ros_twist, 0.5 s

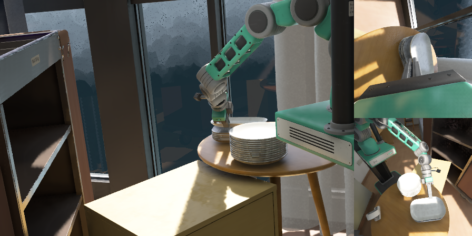R 714 53 688, 54 -45 -71, 54 -47 70, 3. Camera -928 927 1234, 89 -36 -26, -40 -91 -10

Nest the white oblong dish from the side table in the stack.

twist: {linear: {x: 0.002, y: -0.006, z: -0.031}, angular: {x: -0.04, y: -0.01, z: -0.02}}
gripper: {position: 0.000}
